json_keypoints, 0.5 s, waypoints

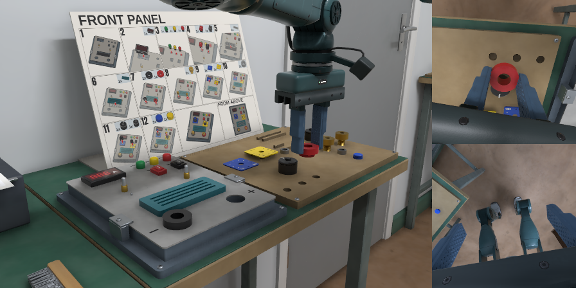R 412 -63 270, 0 0 -100, 0 -100 0, 110. L 286 336 62, 0 0 -100, -41 91 0, 34. Base. Camera -338 581 269, 94 -14 -30, -15 -99 -1
{"right": {"points": [412.0, -62.6, 389.9, 411.9, 2.4, 270.0, 411.8, -127.6, 269.9]}, "left": {"points": [286.0, 336.1, 182.4, 274.6, 360.7, 62.4, 297.1, 311.4, 62.4]}, "base": [0.0, 0.0, 0.000]}

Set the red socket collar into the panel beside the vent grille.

{"right": {"points": [411.8, -62.7, 390.0, 411.8, 2.3, 270.0, 411.8, -127.7, 270.0]}, "left": {"points": [219.8, 437.1, 182.4, 213.9, 445.0, 62.4, 225.9, 428.5, 62.4]}, "base": [0.0, -0.1, 0.000]}
